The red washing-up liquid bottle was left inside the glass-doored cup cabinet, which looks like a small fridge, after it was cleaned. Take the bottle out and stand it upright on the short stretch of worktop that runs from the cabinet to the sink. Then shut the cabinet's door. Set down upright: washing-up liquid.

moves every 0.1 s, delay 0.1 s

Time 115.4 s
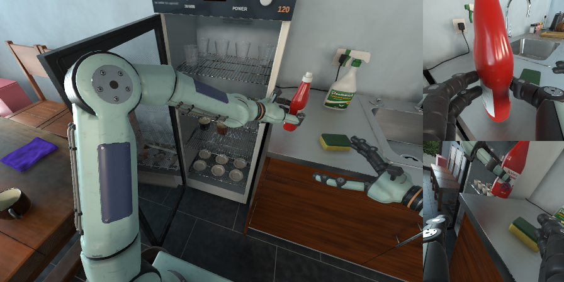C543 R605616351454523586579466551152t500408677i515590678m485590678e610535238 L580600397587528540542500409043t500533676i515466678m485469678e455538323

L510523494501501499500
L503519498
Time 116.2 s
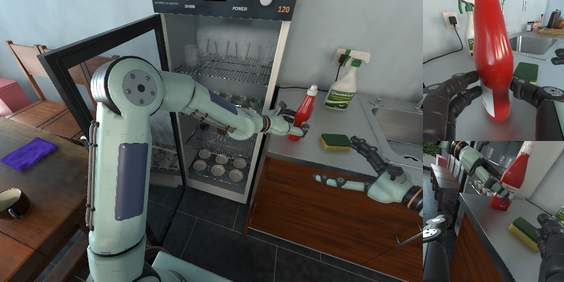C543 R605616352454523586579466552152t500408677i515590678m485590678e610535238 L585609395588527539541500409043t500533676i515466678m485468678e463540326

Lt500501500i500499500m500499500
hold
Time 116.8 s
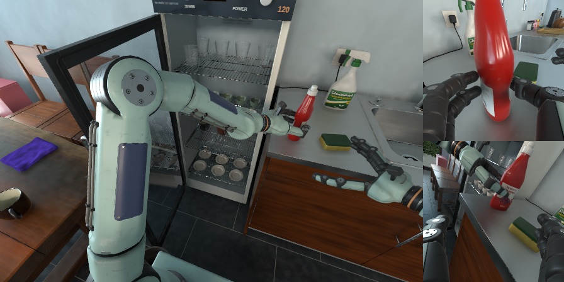C543 R605616352454523586579466552152t500408677i515590678m485590678e610535238 L585610395588528539541500409049t500537675i515463678m485465678e463540326

Lt500515501i500490500m500488500
Lt500509501i500493500
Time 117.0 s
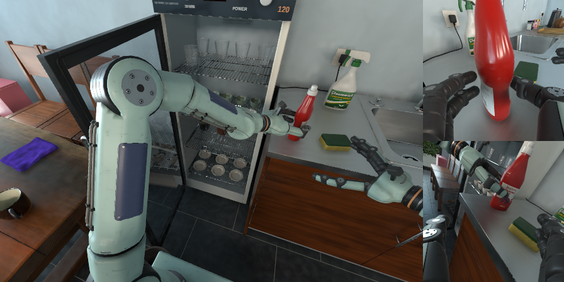C543 R605616351454523586579466552152t500408677i515590678m485590678e610535238 L585610395588528539541500409059t500541676i515459678m485460678e463540326

hold
hold
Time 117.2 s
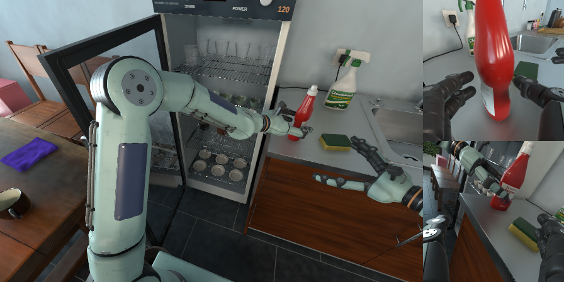C543 R605616352454523586579466552152t500408677i515590678m485590678e610535238 L585610395588528539541500409071t500549677i515455678m485455678e463540326

L496499498
L489497495
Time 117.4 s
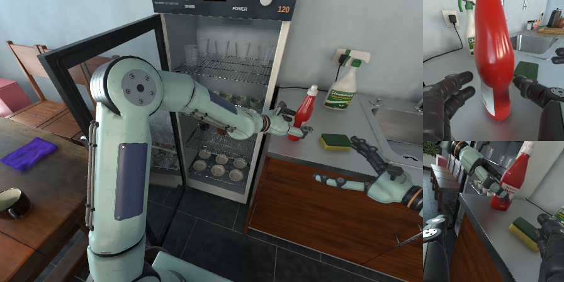C543 R605616351454523586579466552152t500408677i515590678m485590678e610535238 L585610395588528539541500409072t500548677i515454678m485454678e463540326

L480496491
L471494487
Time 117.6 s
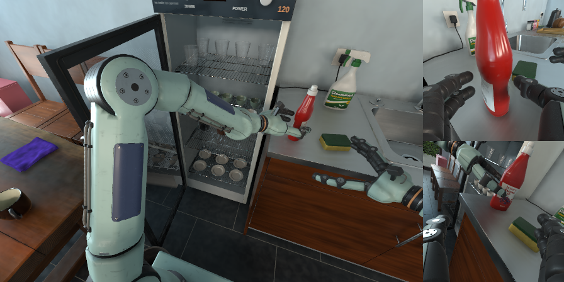C543 R605616351454523586579466552152t500408677i515590678m485590678e610535238 L580609393588528539541500409072t500548677i515454678m485454678e460539324

L466494485
L466494485
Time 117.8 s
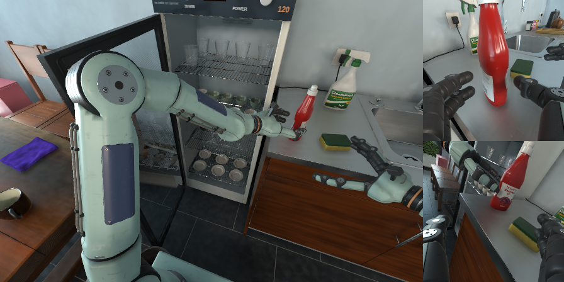C543 R605616352454523586578466552152t500408677i515590678m485590678e610535238 L575608390588528539541500409072t500548677i515454678m485454678e457537322

L471495487
L479496490
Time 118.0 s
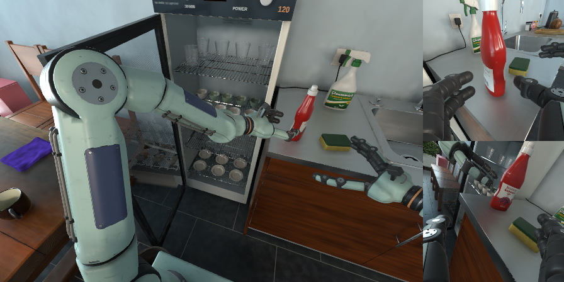C543 R605616352454523586578466552152t500408677i515590678m485590678e610535238 L568607387588528539541500409072t500548677i515454678m485454678e451535318

L488498494
L495499498
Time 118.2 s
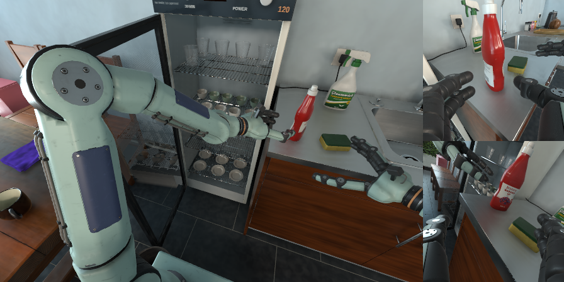C543 R605616352454523586578466552152t500408677i515590678m485590678e610535238 L564606385588528539541500409072t500548677i515454678m485454678e447533314

hold
hold
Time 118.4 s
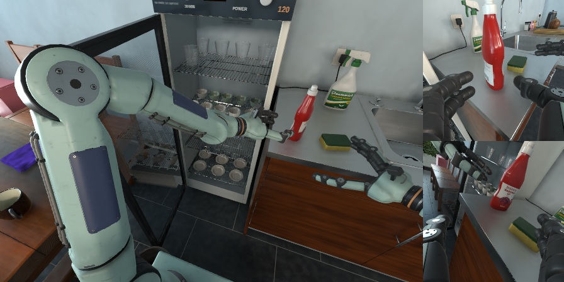C543 R605616351454523586579466552152t500408677i515590678m485590678e610535238 L563606385588528539541500409072t500548677i515454678m485454678e446533314

hold
L491498495499499501500t500496500i500504500m500503500
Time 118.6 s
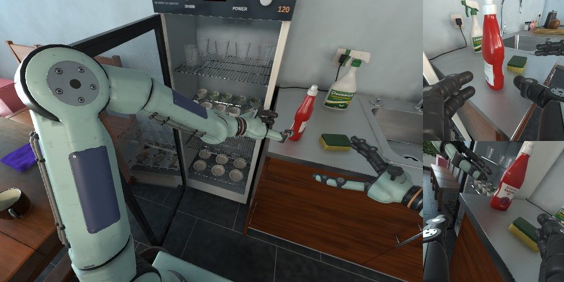C543 R605616352454523586579466552152t500408677i515590678m485590678e610535238 L563606385588528539541500409072t500548677i515454678m485454678e446533314

L480496489499497502500t500493500i500507500m500507500
L467492481498495504500t500490500i500510500m500510500
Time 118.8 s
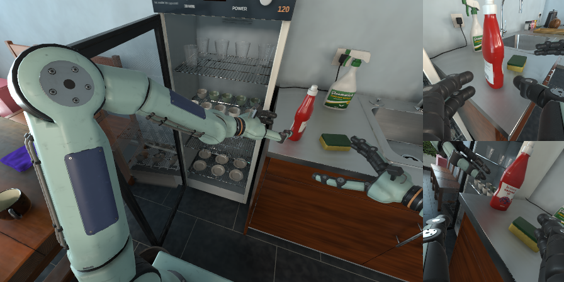C543 R605616351454523586579466552152t500408677i515590678m485590678e610535237 L560605384587529540542499409069t500547677i515455678m485455678e445533313

L460491477497493505500t500489500i500511500m500512500
L454489475496492506500t500489500i500512500m500512500
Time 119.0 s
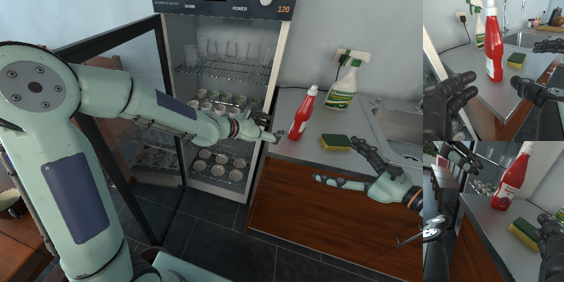C543 R605616352454523586578466552152t500408677i515590678m485590678e610535238 L553603379584532543546499411057t500541677i515461678m485461678e440530306

L453488473496492506500t500488500i500512500m500512500
L452487474496491505500t500488500i500512500m500512500
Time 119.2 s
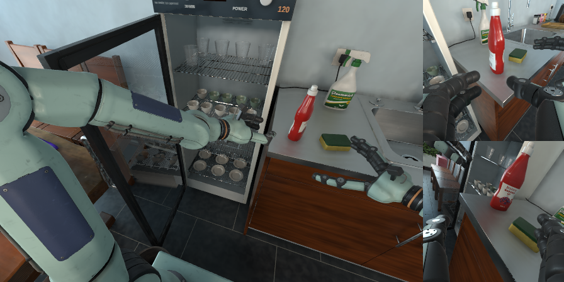C543 R605616352454523586578466552152t500408677i515590678m485590678e610535238 L543601374580536547551499414042t500534677i515468678m485468678e433528295

L454487475497491505500t500488500i500512500m500512500
L462489481498492504500t500489500i500512500m500512500
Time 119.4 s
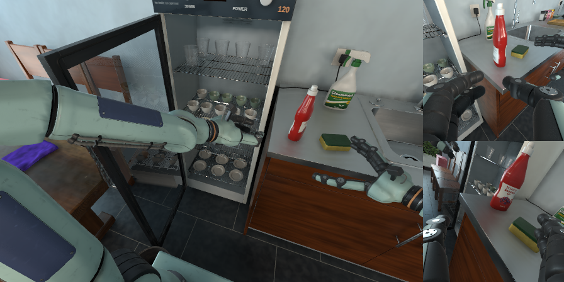C543 R605616352454523586578466552152t500408677i515590678m485590678e610535238 L532599369576540552557498418028t500526677i515475678m485475678e425528283

L471491486498493503500t500498500i500501500m500501500
L477493489498494503500t500491497i500507498m500506498
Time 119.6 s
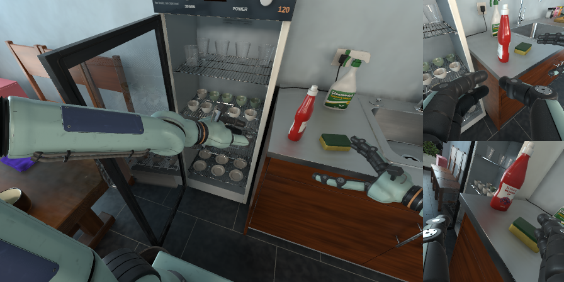C543 R605615352454523586578466552152t500408677i515590678m485590678e610535238 L525596365572542555561499421015t500520677i515482678m485482678e418529272

L476493488499495502500t500498500i500502500m500502500
L468490484499493502500t500495500i500505500m500505500
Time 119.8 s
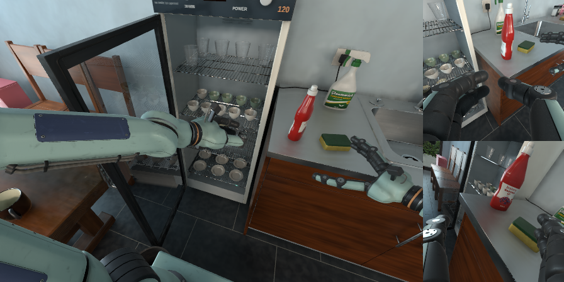C543 R605616351454523586578466552152t500408677i515590678m485590678e610535238 L519595363569544558565499424011t500517676i515483678m485483677e413531267

L460486481499491503500m500503501
L455483479498489503500t500491496i500508497m500507497
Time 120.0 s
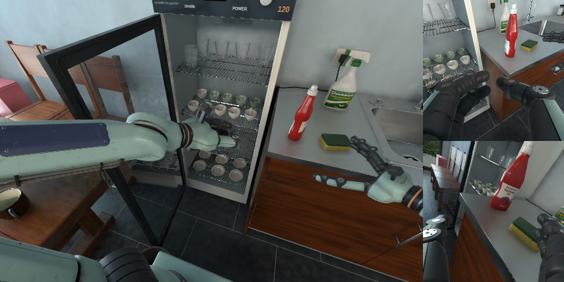C543 R605616351454523586578466552152t500408677i515590678m485590678e610535238 L512592359565545561569499428008t500516676i515485678m485485678e405536261

L453482479499488503500t500500501i500501500m500501500
L452481479500487502500t500501501
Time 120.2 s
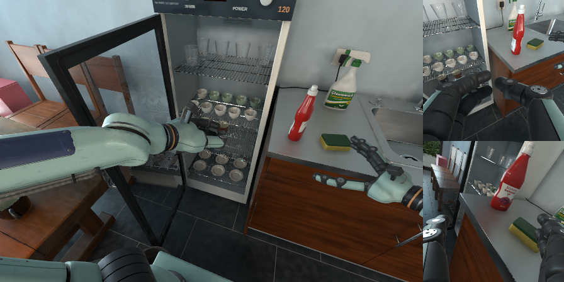C543 R605616352454523586578466552152t500408677i515590678m485590678e610535238 L502589355559547566575500434000t500511675i515489677m485488677e396543254

L452480480500486502500
L452480481500486502500
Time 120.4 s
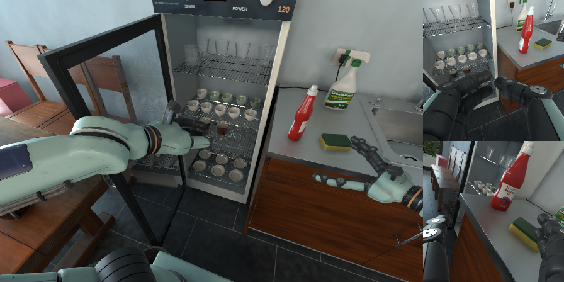C543 R605616352454523586578466552152t500408677i515590678m485590678e610535238 L491585350552547572581501441003t500514676i515488678m485487678e389551245

L452479482500485501500
L452477482501485500500
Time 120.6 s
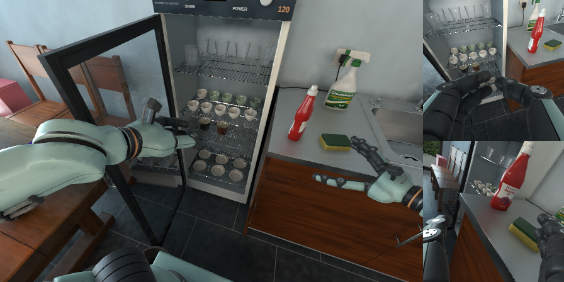C543 R605616352454523586578466552152t500408677i515590678m485590678e610535238 L481581346544547577586502450004t500514677i515487678m485487678e385558236

L453476483502484501500
L453476484502484501500
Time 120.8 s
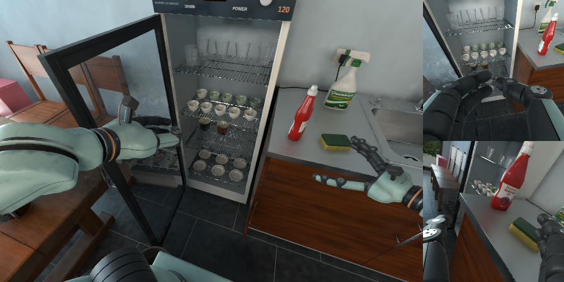C543 R605616352454523586578466552152t500408677i515590678m485590678e610535238 L470576343535546582591502459004t500514677i515487678m485487678e384565228

L454475485503483500500
L453474485504483499500
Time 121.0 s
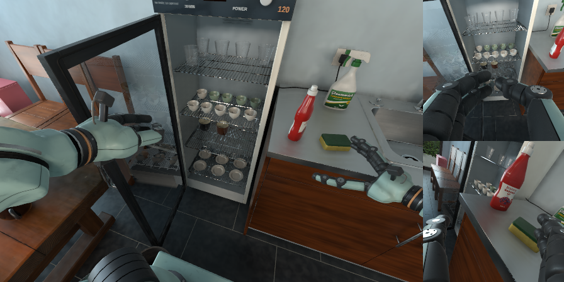C543 R605616352454523586578466552152t500408677i515590678m485590678e610535238 L460571339526544586595503470004t500514677i515487678m485487678e385569219

L453474486504483499500
L453474487504483499500
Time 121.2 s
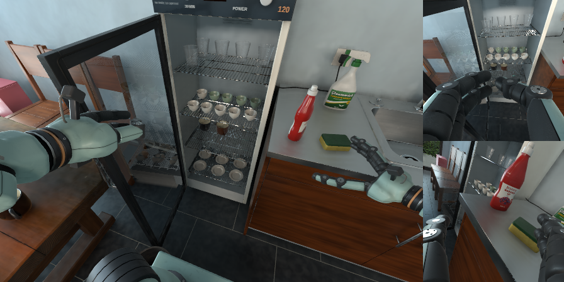C543 R605616352454523586578466552152t500408677i515590678m485590678e610535238 L449565336515541590598502482004t500514677i515487678m485487678e388573212

L453475489503483499500
L451477492502486499500
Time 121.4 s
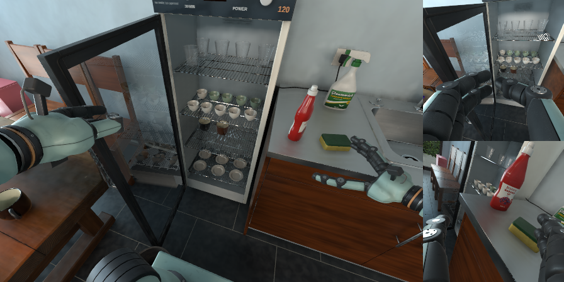C543 R605616352454523586579466552152t500408677i515590678m485590678e610535238 L436559333502538592600501497004t500514677i515487678m485487678e394576203

L448480496502489500500
L446485502500493500500
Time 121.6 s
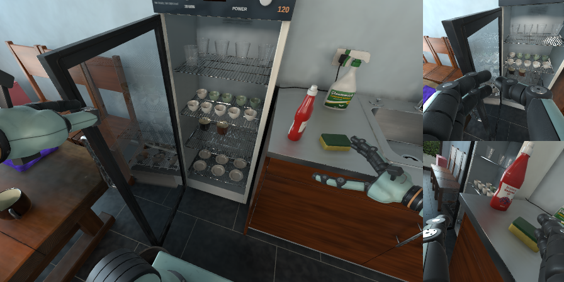C543 R605616352454523586579466552152t500408677i515590678m485590678e610535238 L428555332497537593600500503004t500514677i515487678m485487678e395577202

L446489506498496500500
L445493511496499500500
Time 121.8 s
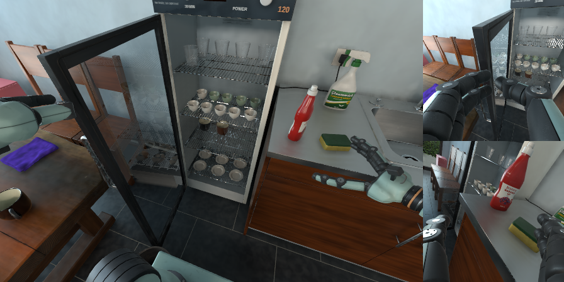C543 R605616352454523586579466552152t500408677i515590678m485590678e610535238 L416553332494538592600500507004t500514677i515487678m485487678e394579202

L445496515495502500500
L446500519495503500500
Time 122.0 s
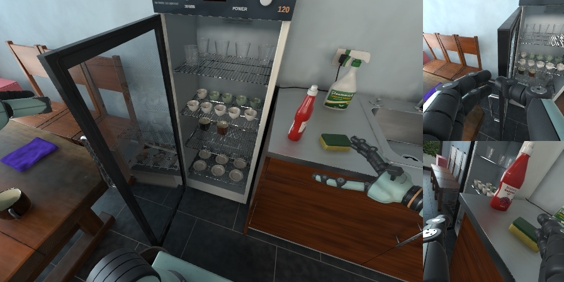C543 R605616352454523586579466552152t500408677i515590678m485590678e610535238 L404552335494541591600500507004t500514677i515487678m485487678e390580205

L449504523494504500500
L461513531493505501500
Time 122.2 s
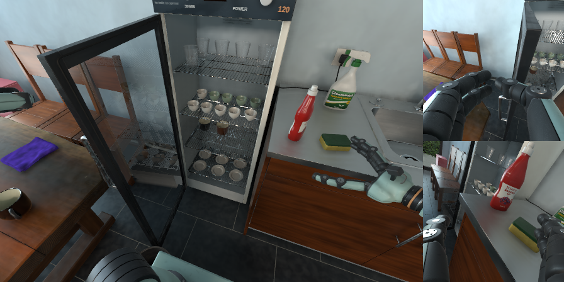C543 R605616352454523586578466552152t500408677i515590678m485590678e610535238 L393552339498545589600499503004t500514677i515487678m485487678e385581210

L477523539493505501500
L494530543494504501500
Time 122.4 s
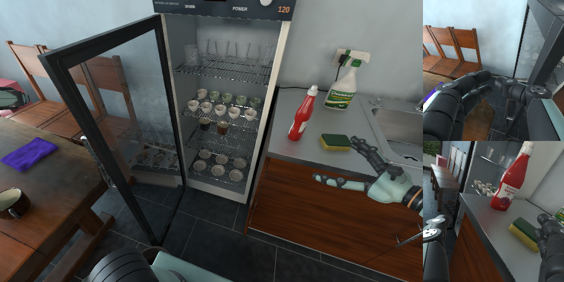C543 R605616352454523586579466552152t500408677i515590678m485590678e610535238 L386556346502550587600499499004t500514677i515487678m485487678e380580217

L505532543494504501500
L510533541494504501500
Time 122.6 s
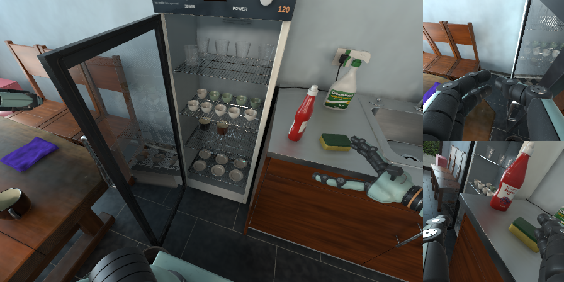C543 R605616352454523586579466551152t500408677i515590678m485590678e610535238 L386565357505555583600499494004t500514677i515487678m485487678e375578227

L510531539495504501500
L509525531496503501500
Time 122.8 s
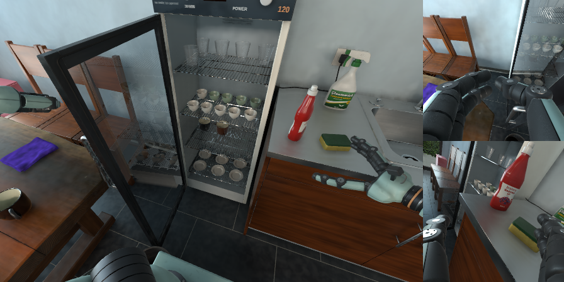C543 R605616351454523586579466552152t500408677i515590678m485590678e610535238 L387571363507558581600499492004t500514677i515487678m485487678e374577230

L507517522498502501500
L504508512499501501500
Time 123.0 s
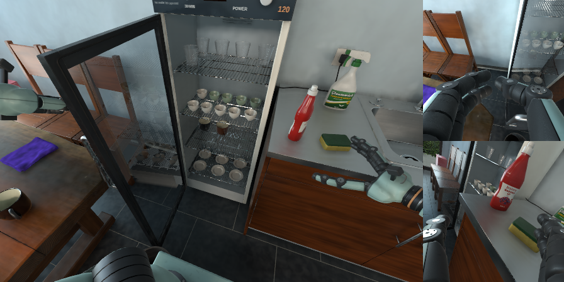C543 R605616351454523586579466552152t500408677i515590678m485590678e610535237 L389576369508560579599500490004t500514677i515487678m485487678e372576236

hold
L500500500
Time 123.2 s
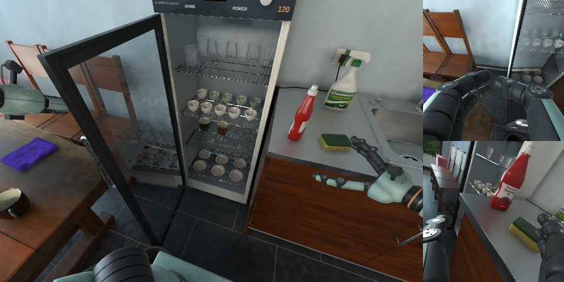C543 R605616351454523586579466552152t500408677i515590678m485590678e610535238 L390577371509561579599500489004t500514677i515487678m485487678e372575238

hold
hold
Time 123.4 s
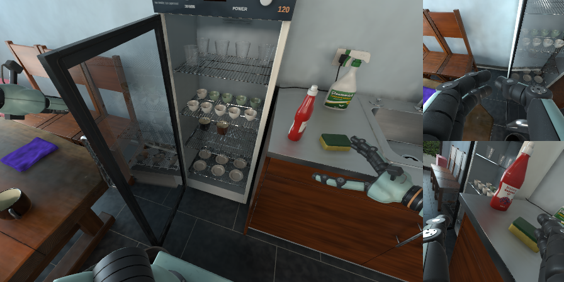C543 R605616352454523586579466552152t500408677i515590678m485590678e610535238 L390577371509561579599500489004t500514677i515487678m485487678e372575238

hold
L509499497
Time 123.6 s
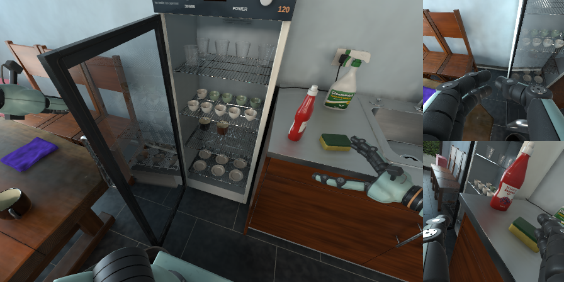C543 R605616352454523586579466552152t500408677i515590678m485590678e610535238 L390577371509561579599500489004t500514677i515487678m485487678e372575238

L518498494500501499500
L524497491
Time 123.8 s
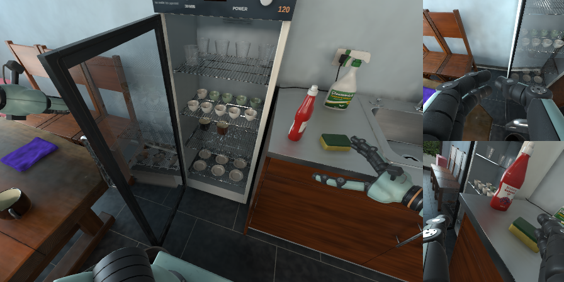C543 R605616351454523586579466552152t500408677i515590678m485590678e610535238 L392577370509561579599500489004t500514677i515487678m485487678e372575238

L527497489500502500500e503499494
L535497485500503500500
